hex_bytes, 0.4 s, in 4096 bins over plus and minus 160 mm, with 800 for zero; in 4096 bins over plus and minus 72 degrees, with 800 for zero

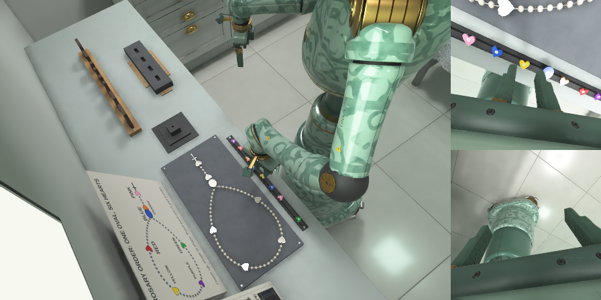R -17 934 973, 0 100 0, 21 0 98, 110. L 28 976 489, 1 100 0, -72 0 69, 28. Base. Camera 1895, -8 86 50, 100 9 0

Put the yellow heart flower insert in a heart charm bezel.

8008008008008008000008097D381A800800839BE5800800800
